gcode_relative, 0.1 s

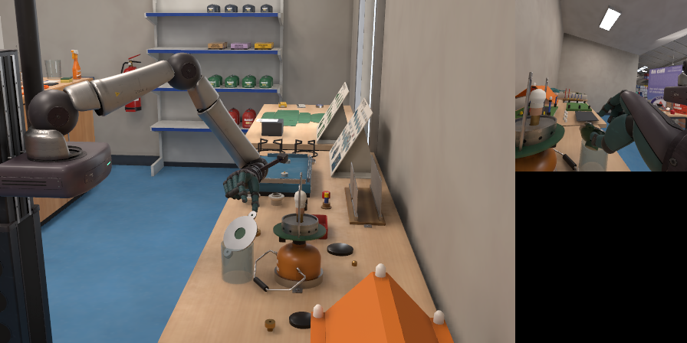R 534 41 172, 23 -82 -53, -45 -57 68, 21, tips 15 22 124, 15 72 126, 6 44 74, -10 40 66, -21 39 60. Base. Camera 679 -1325 632, -9 96 -27, 100 9 0

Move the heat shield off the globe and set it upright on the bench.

G91 G1 X0.9 Y-5.1 Z-3.1 A0.0 B0.0 C0.0 S21.4
